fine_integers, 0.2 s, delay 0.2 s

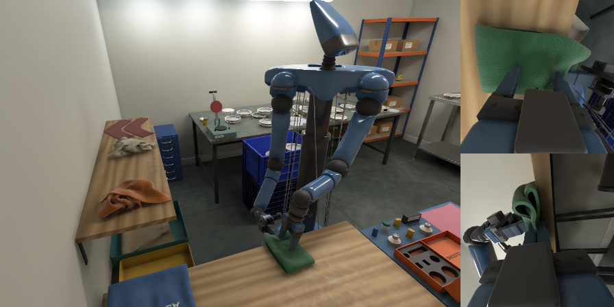R 549 -167 809, 81 57 14, 11 8 -99, 7. L 604 -125 838, 13 -19 -97, -82 -57 0, 71. Base. Camera 1465 -145 1676, -87 -23 -44, -25 97 -2
54939,-16660,80866,-13115,6843,-7882,745,60410,-12523,83827,26736,-14020,3077,7075,0,0,0

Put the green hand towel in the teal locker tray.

54975,-16660,81050,-13109,6857,-7875,483,60333,-12499,83692,26744,-14027,3086,7101,-10,-7,-3
